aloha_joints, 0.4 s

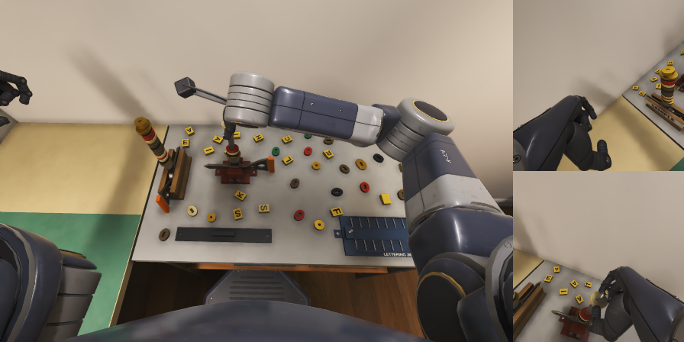R joints 9 75 -78 101 39 -92 96, 468 77 990, 3 28 -96, 99 -11 0, 12, tips 17 27 107, 18 64 108, 6 45 63, -10 43 56, -22 42 51. L joints 85 73 -46 83 83 -96 -19, 419 499 1078, -1 -9 -100, -98 17 0, 26, tips 16 -19 107, 16 -75 108, 6 -44 74, -10 -40 66, -21 -39 59. Torso joints 570. Base. Head 1 60. Camera 99 4 1414, 50 1 -87, 2 -100 0
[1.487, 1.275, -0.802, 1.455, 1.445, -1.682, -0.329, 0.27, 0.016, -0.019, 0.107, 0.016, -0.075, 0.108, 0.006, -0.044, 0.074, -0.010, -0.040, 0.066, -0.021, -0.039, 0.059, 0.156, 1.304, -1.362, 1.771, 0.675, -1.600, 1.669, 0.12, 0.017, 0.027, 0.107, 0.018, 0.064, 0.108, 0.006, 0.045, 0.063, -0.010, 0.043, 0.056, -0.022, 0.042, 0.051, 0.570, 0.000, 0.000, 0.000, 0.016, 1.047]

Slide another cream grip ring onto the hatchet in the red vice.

[1.487, 1.275, -0.802, 1.454, 1.445, -1.683, -0.329, 0.26, 0.016, -0.019, 0.108, 0.017, -0.075, 0.108, 0.006, -0.044, 0.074, -0.010, -0.040, 0.066, -0.021, -0.039, 0.059, 0.270, 1.121, -1.509, 1.794, 0.476, -1.384, 1.735, 0.00, 0.017, 0.034, 0.104, 0.020, 0.055, 0.104, 0.006, 0.046, 0.062, -0.010, 0.043, 0.056, -0.021, 0.041, 0.052, 0.569, 0.000, 0.000, 0.000, 0.016, 1.047]
